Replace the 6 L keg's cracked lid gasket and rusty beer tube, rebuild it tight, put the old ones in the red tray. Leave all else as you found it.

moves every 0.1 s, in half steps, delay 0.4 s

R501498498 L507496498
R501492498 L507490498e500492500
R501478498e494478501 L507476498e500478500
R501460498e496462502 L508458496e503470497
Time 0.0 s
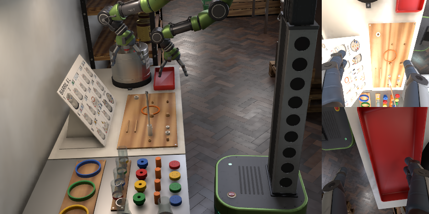C528 R508709734500600500401500513126t500425646i512574647m488574647e570620726 L455663669500600500599500487126t500575645i512426647m488426647e512574642

R503444500e497450500 L508442496e509472495
R503436500e497444500 L508434496e515478494
R503440500e497444500 L508438496e509468495
R503454500e489442501 L508452496e489422504
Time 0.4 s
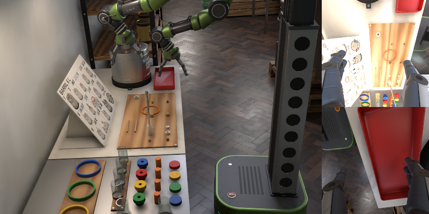C528 R508707734500600500401500513126t500425646i512574647m488574647e570620726 L455662669500600500599500487126t500575645i512426647m488426647e512573642

Le483426505
R501488498
hold
hold
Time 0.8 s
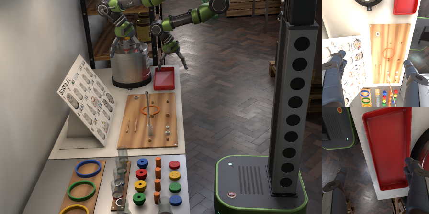C528 R508697734500600500401500513126t500425646i512574647m488574647e570610726 L455651669500600500599500487126t500575645i512426647m488426647e514566642

hold
hold
R521498515498490506500t500506500i500494500m500494500 L513524490501496506500
R542496534498480512500t500512500i500488500m500488500 L518556481501492511500
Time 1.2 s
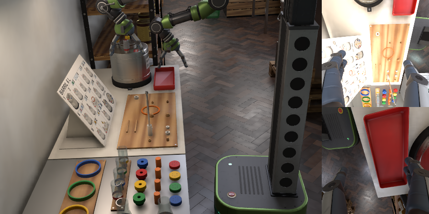C528 R508696734500600500401500513126t500425646i512574647m488574647e570607726 L455650669500600500599500487126t500575645i512426647m488426647e512560642

R564490552497470516500i500489500m500489500 L533590465502486517500
R577478560499462517500t500511499i500490499m500490499 L546602453504482521500
R586464559500458516500t500511500i500489500m500489500 L563600438506480521500
R587452555503454513500t500511500i500489500m500489500 L575590427508478519500
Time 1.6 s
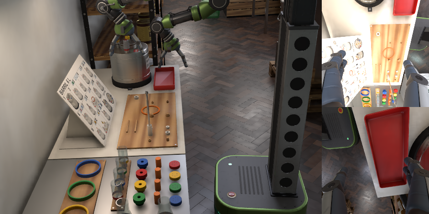C528 R510696736498600499400498509120t500431646i512568647m488568647e574609726 L455654668498600500599502489126t500575645i512426647m488426647e515567641

R583440550505454509500t500512500i500488500m500488500 L584574419509478518500
R577432547508452506500t500511500i500489500m500489500 L589562413509476515500
R568424543509452502500t500511500i500489500m500489500 L596550410511476512500
R560416541510452500500t500504500i500497500m500497500 L600538409512476510500
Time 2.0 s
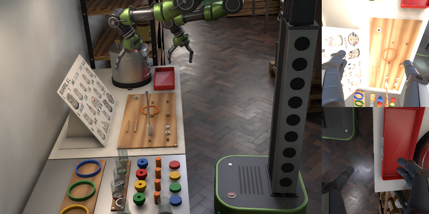C528 R520692745490599497401490490096t500443646i512556647m488556647e588613725 L462668661489599501599511498126t500575645i512426647m488426647e528585634

R547412538510454498500t500519498i500486499m500486499 L606528408511474509500
R535410536510454498500t500501500i500499500m500499500 L608520408512474507500
R521410535509452495500t500519496i500485498m500485498 L610514409512474504500
R505410535508452493500t500495500i500502500m500502500 L610510412513474503500
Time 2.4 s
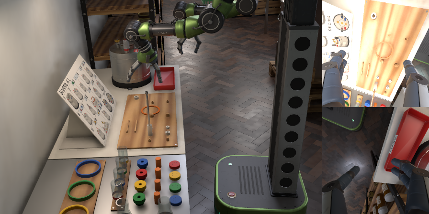C528 R533680753487599497409487460069t500457646i512542647m488542647e607614721 L478679645480598505597519514126t500575645i512426647m488426647e555607620

R491414534505452494500i500502500m500502500 L610508412513472503500
R476416532504452495500 L611508415514470501500
R465422533501452496500t500496501 L611512415513468500500
R457426534501452496500 L609520413514466499500
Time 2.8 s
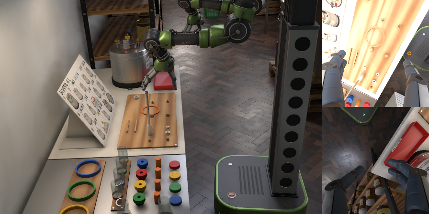C528 R538665759489599499423491437046t500470644i512533646m488533646e611614719 L496682630475597509593521529126t500575645i512426647m488426647e578613613

R453430536498454496500 L606532414514466496500
R451434538498454496500 L601546414516464493500
R452438541495452496500 L592562418516466490500
R453442545497452497500 L586576420517468488500
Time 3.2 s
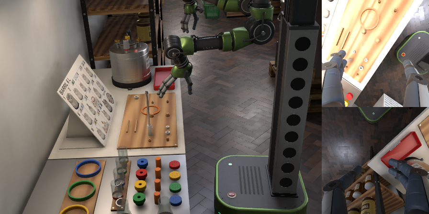C528 R533652764493600497442493419061t500460645i512538646m488538646e605614721 L513684616473596512586518547126t500575645i512426647m488426647e598614612

R458444551497452497500 L579588425516470487500
R465446556496452499500 L576594428516474487500
R471448561497452500500 L575598432517478485500
R480450566500452500500 L573598438520480485500
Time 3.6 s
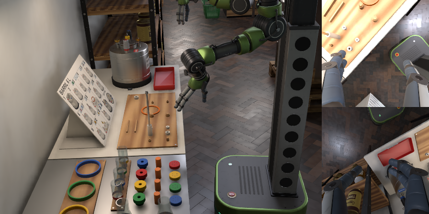C528 R525642771496600493466493406061t500460646i512538646m488538646e595614726 L529693603475595517576509564126t500575645i512426647m488426647e604613617

R488452572502452501500 L567584449519486487500
R494454575503454500500 L556566463514490489500
R500460570504460501500 L536538478509494492500
R505470558504468501500 L520518491
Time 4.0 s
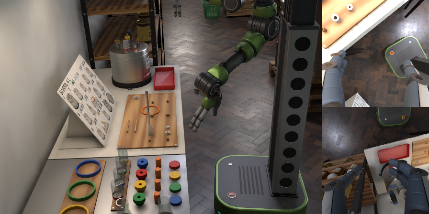C528 R519633781499600491492491401061t500460646i512538646m488538646e587612731 L541709592479595524567497574126t500575645i512426647m488426647e597614616

R505482538504480501500
R505490519
hold
hold
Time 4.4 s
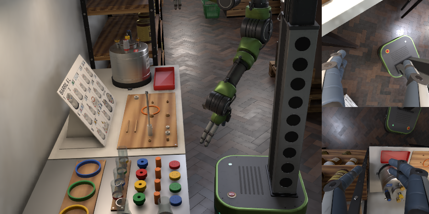C528 R518627792501600492516492402061t500460646i512538646m488538646e583610736 L548717587482594530563488577126t500575645i512426647m488426647e591614610

hold
hold
hold
hold
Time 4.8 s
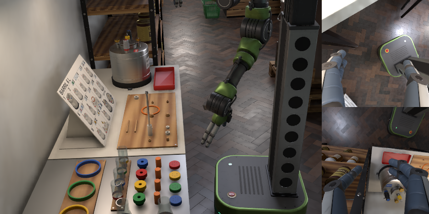C528 R518626795501600493520493402061t500460646i512538646m488538646e583610737 L548717588482594529563488577126t500575645i512426647m488426647e591614610

R504498498 L503498500
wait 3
L501500498 B500500501
B504503510
B511508526
B520513543
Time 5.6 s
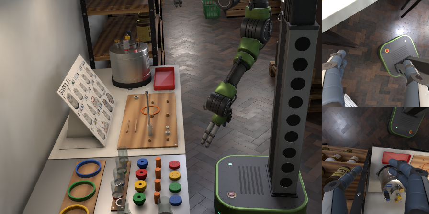C528 R519626794501600494520493402061t500460646i512538646m488538646e583610737 L548717587483594529563488577126t500575645i512426647m488426647e591614610

B526517556
B529520565
B529522567
B527520562
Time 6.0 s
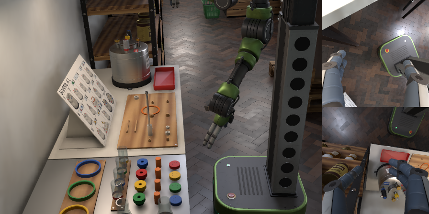C528 R507626786501600493526493404061t500460646i512538646m488538646e574610732 L550717581480594528558488581126t500575645i512426647m488426647e590614606

B522516551
R513496503499500502500 B515511536
B507505518
hold
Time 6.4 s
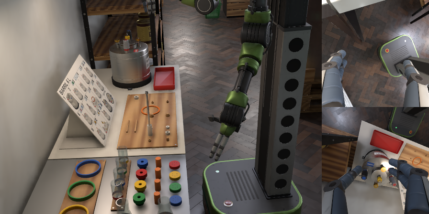C528 R471626754504600494544493410061t500460646i512538646m488538646e549610715 L552717561476594524542487590126t500575645i512426647m488426647e588614594

hold
hold
R497500500
hold
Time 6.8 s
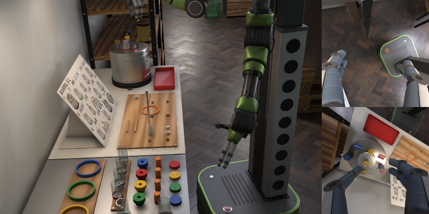C528 R463625741503600494550493414061t500460646i512538646m488538646e542610708 L556717555474594523535487593126t500575645i512426647m488426647e589614590

hold
hold
hold
hold
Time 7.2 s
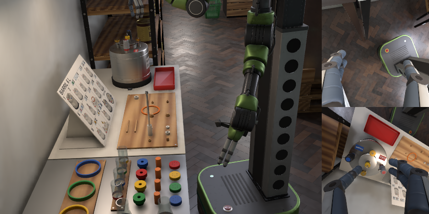C528 R462626743503600494550493413061t500460646i512538646m488538646e542610709 L556717556474594522535488593126t500575645i512426647m488426647e589614590

hold
hold
hold
R494492508499504502500
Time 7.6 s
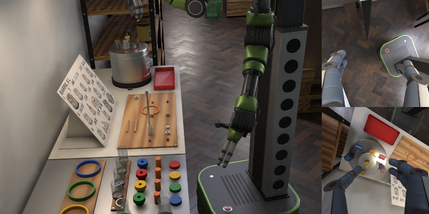C528 R462626742503600494550493413061t500460646i512538646m488538646e542610709 L556717555474594522535488593126t500575645i512426647m488426647e589614590

R486488520498506506500
R474492541498506512500
R466506560500502513500
R461532574502498507500
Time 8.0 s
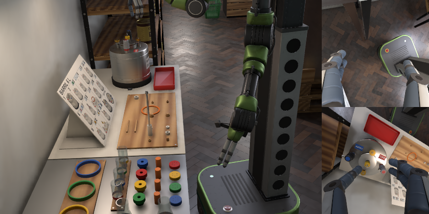C528 R462626743503600494549493413061t500460646i512538646m488538646e541610709 L556717555474594522535488593126t500575645i512426647m488426647e589614590

R461554579501496498500
R469562570502494491500
R479554555502496488500
R489536532
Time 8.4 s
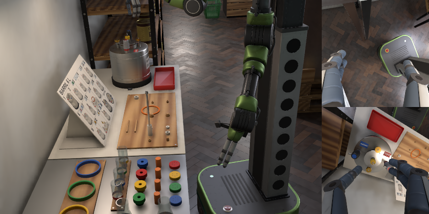C528 R458625749498600493548495412061t500460646i512538646m488538646e539609711 L556717555474594522535488593126t500575645i512426647m488426647e589614590

hold
hold
hold
hold
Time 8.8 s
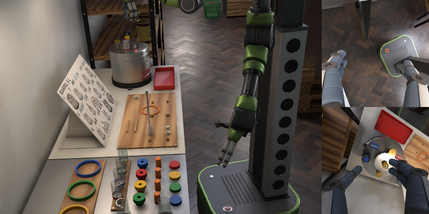C528 R452635761504600494550493414061t500460646i512538646m488538646e534606716 L556717556474594522535488593126t500575645i512426647m488426647e589614590

hold
hold
R494516508500498500500t500505500i500495500m500495500
R486536517
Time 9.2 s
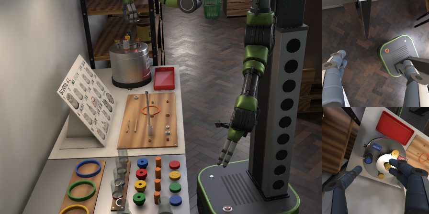C528 R452636761504600494550493414061t500460646i512538646m488538646e534606716 L556717555474594522535488593126t500575645i512426647m488426647e589614590

R481560523t500505500i500495500m500495500
R482574522t500504499i500497500m500497500
R487576516t500517496i500488498m500488498
R494570508t500506499i500496500m500496500
R499552502t500498500i500501500m500501500
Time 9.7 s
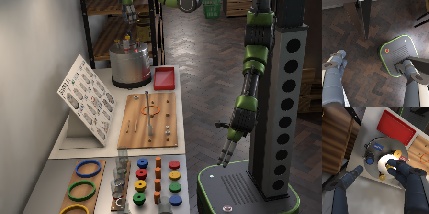C528 R450641763504600494550493414052t500465646i512534646m488534646e533606717 L556717555474594522535488593126t500575645i512426647m488426647e589614590

R503536500t500492502
R503518500
R503508500
hold
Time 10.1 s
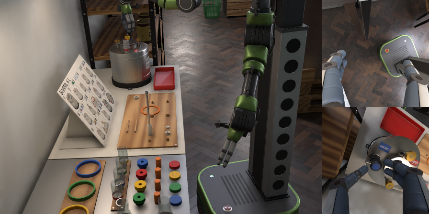C528 R448653765504600494550492414038t500473644i512529646m488529646e533606717 L556717555474594522535488593126t500575645i512426647m488426647e589614590

hold
R501498498500498500500
hold
hold
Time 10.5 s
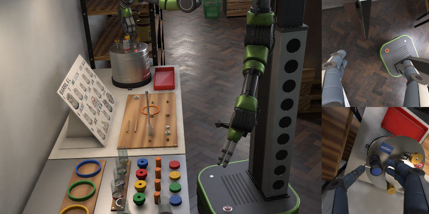C528 R448655765504600494551493414047t500468645i512532646m488532646e533606717 L556717555474594522535488593126t500575645i512426647m488426647e589614590

R503498500
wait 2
Rt500505500i500496500m500496500
hold
R503500500t500505500i500496500m500496500
Rt500505500i500496500m500496500
Rt500505500i500496500m500496500
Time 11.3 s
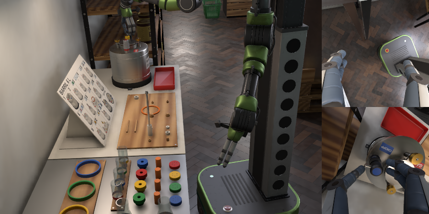C528 R448655765504600494551493414047t500468645i512532646m488532646e533606717 L556717555474594522535488593126t500575645i512426647m488426647e589614590

Rt500505500i500496500m500496500
Rt500505500i500496500m500496500
Rt500505500i500496500m500496500
Rt500505500i500496500m500496500
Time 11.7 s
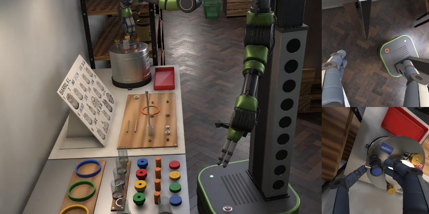C528 R448656765504600494551493414036t500474645i512527646m488527646e533606717 L556717555474594522535488593126t500575645i512426647m488426647e589614590

R501498498t500499500i500496501m500496501
Rt500499500i500496501m500496501
Ri500496500m500496500
Ri500500499m500498500
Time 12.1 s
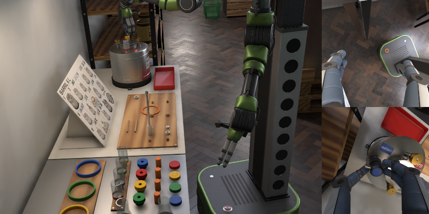C528 R448656765504600494551493414026t500479646i512523646m488523646e533606717 L556717555474594522535488593126t500575645i512426647m488426647e589614590

Rt500516494i500489496m500489496
Rt500531484i500478490m500478490
Rt500539475i500469485m500470484
Rt500532481i500472487m500473487
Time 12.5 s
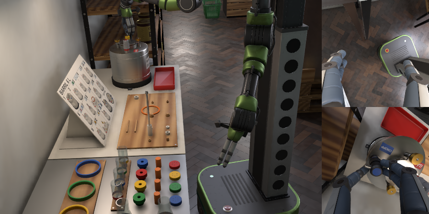C528 R448655765504600494551493414024t500478646i512519647m488519647e533606717 L556717555474594522535488593126t500575645i512426647m488426647e589614590

R503498500t500534479i500470485m500471485
R503500500
hold
R503500500502502501500
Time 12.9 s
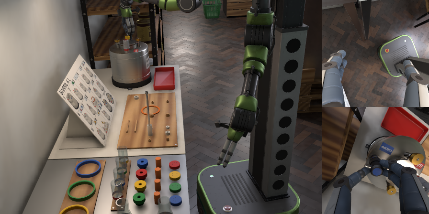C528 R448656765504600494551493415017t500483643i512518646m488517646e533606717 L556717556474594522535488593126t500575645i512426647m488426647e589614590

R503502500
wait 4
R503496500
R503488500
R503482500
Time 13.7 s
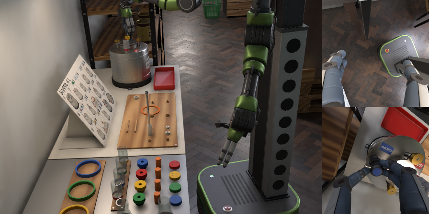C528 R448656765504600494551492414017t500483643i512518646m488517646e533606717 L556717555474594522535488593126t500575645i512426647m488426647e589614590

R503476500
R503468500
R503462500
R504472498t500532481i500469484m500470484
R501478498t500528485i500472487m500473487
R500486500t500523490i500477490m500478490
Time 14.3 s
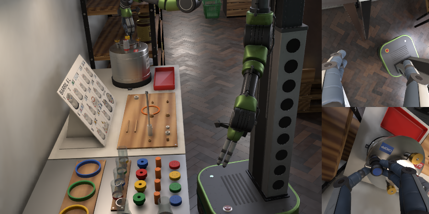C528 R448655766504600494551492414017t500484643i512518646m488517646e533606717 L555717556474594522535488593126t500575645i512426647m488426647e589614590

R500492500t500522490
Rt500523490
hold
hold
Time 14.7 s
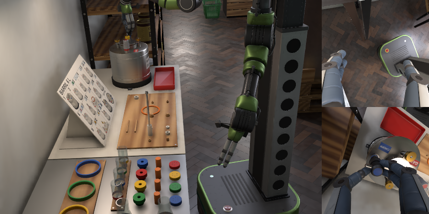C528 R448650765504600494551493414017t500484643i512518646m488517646e533606717 L556717555474594522535488593126t500575645i512426647m488426647e589614590

hold
R504470498
R503444493500498500500
R511418470
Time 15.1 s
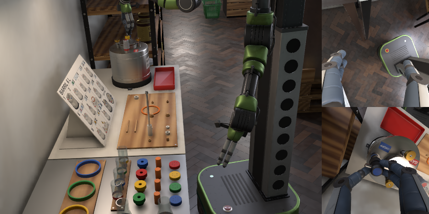C528 R448649765504600494551493414017t500483644i512518646m488517646e532606717 L556717555474594522535488593126t500575645i512426647m488426647e589614590

R524416442500496500500
R539436408500496500500
R548462387500496500500t500527486i500474488m500475488
R552488372498496499500t500530483i500472486m500473486
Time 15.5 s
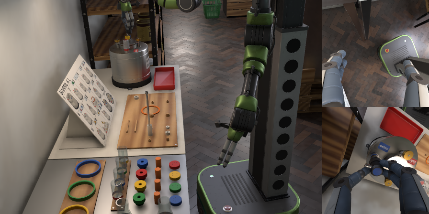C528 R448646765504600494551493414017t500483644i512518646m488517646e532606717 L556717555474594522535488593126t500575645i512426647m488426647e589614590

R553500368498494499500t500533480i500469484m500470484
R552510367t500533481
R549514367498494499500
R543522368
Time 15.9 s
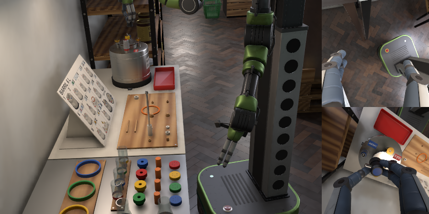C528 R454635751503600495553494415017t500483644i512518646m488517646e539609710 L556717555474594522535488593126t500575645i512426647m488426647e589614590

R538530368500496500500t500530484i500470485m500471485
R529542369500496500500
R521552370497494500500
R510562374497494500500t500525488i500474488m500475488
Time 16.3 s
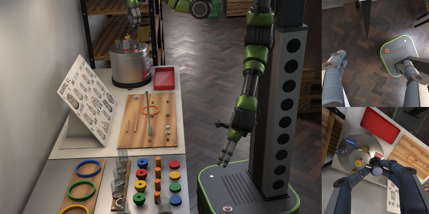C528 R462636729504600495556493417017t500484643i512518646m488517646e549613703 L556717555474594522535488593126t500575645i512426647m488426647e589614590

R500568379t500524489i500475489m500476489
R494578384498496499500t500527486i500473487m500474486
R487584389500496500500t500531483i500470485m500471484
R480588394500494500500t500533482i500469484m500470484
